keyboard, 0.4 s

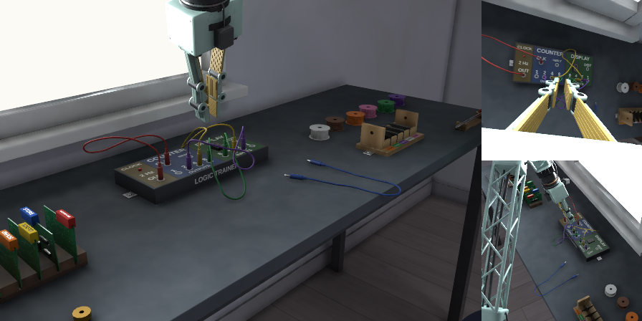R -71 295 1030, -3 93 37, 72 -23 65, 17. Camera 466, 0 37 93, 100 1 0

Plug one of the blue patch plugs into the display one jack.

> d53 r4 w2 i10 q7 j8
